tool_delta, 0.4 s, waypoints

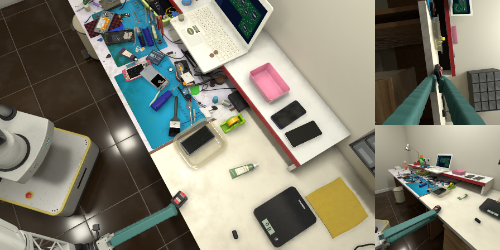R -56 1172 67, 90 4 44, 14 -97 -20, 6. Camera 1179, 1 93 36, 100 -1 0

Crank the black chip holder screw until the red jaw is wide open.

R502505500490500430494
